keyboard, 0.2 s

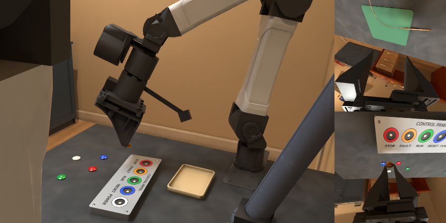R -80 288 597, -42 90 -3, 2 -3 -100, 17. L -338 238 163, -22 84 49, -58 30 -76, 75. Camera 1150, 1 34 94, 100 -4 0

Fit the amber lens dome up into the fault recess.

R> d21 f4 s29 q5 j4 x2
